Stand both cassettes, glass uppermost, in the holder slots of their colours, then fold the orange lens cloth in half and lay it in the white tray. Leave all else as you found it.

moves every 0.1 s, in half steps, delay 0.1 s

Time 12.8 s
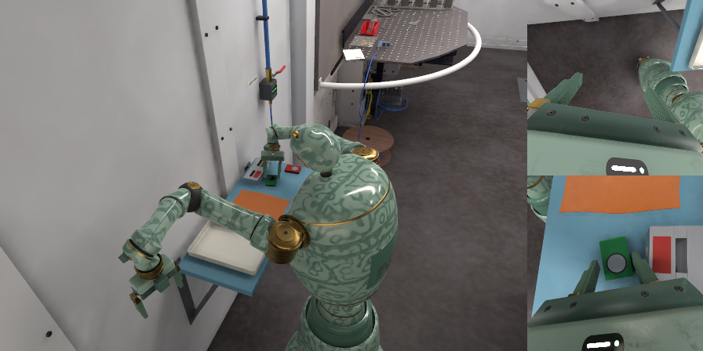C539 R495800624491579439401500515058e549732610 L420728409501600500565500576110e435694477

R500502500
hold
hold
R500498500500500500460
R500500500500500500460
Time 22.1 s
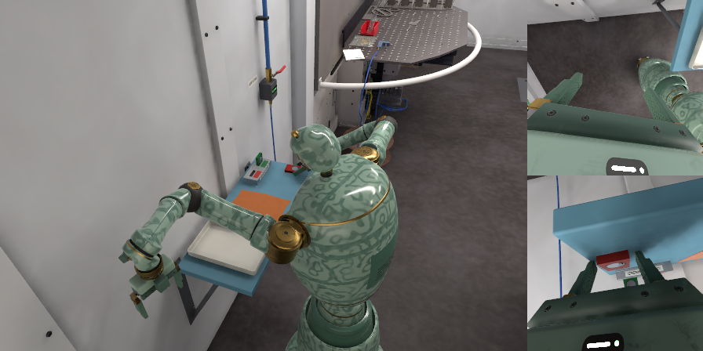C539 R526802641433570522468500405069e620724609 L420728409501600500565500576110e435694477

R500504500501500498460
R502504505501500498490
R502498505501500498490
R500490504503500497490
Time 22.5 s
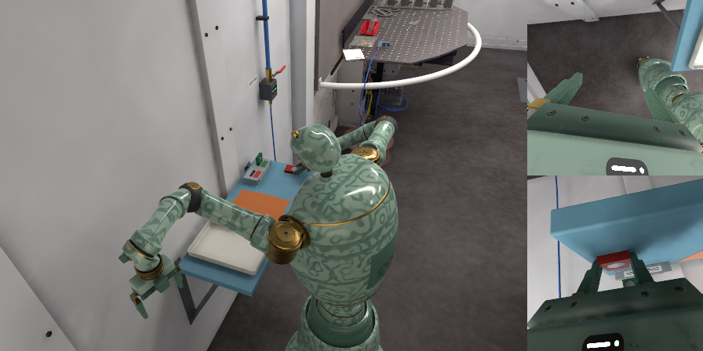C539 R525802640433571522469500405049e619724609 L420728409501600500565500576110e435694477

R495476502511492496500
R486460496518480493500
R479454493528470490500e497486503
R472452490536462487500e490482507
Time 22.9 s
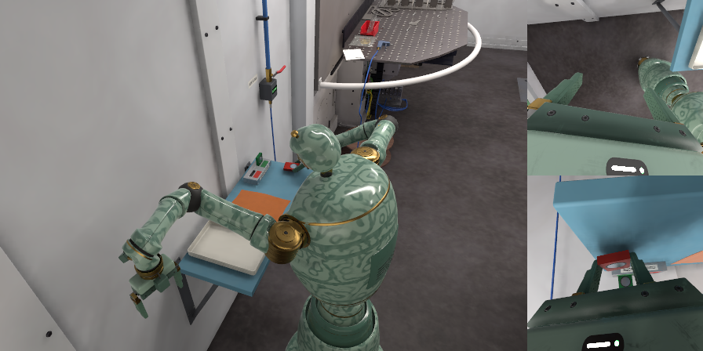C539 R523796640434571522482513403049e620722609 L420728409500600500565500576110e435694477

R467454490540458485500
R468454488540458483500
R468456488540458485500
R466456487540456485500
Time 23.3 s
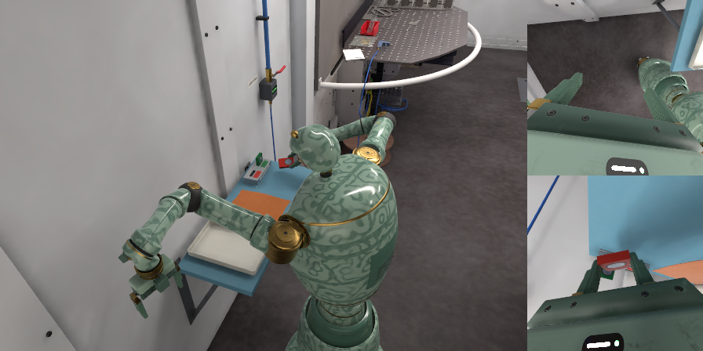C539 R517787639435572523510539408049e618719610 L420728409501600500565500576110e435694477

R464462488541456485500
R461472489541456485500
R459482489541456485500
R455490487540458485500e456494516
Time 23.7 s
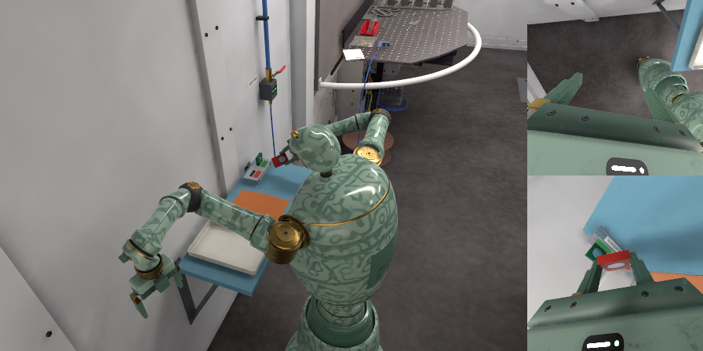C539 R508780636435573523546562437049e611715613 L420728409501600500565500576110e435694477

R454496486540458485500
R455496487541456485500
R455494489541456485500
R453496488541458485500
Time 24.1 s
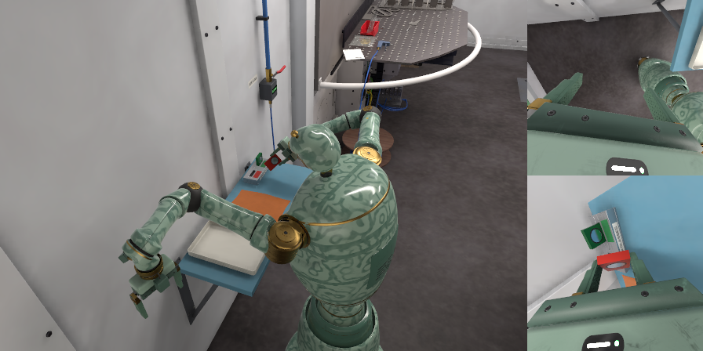C539 R498780634436573524568569476049e601713616 L420728409501600500565500576110e435694477

R454498486540458485500e446488509
R455496487540458485500e451490507
R455494487541456485500e452486505
R453496488542456483500e448488504
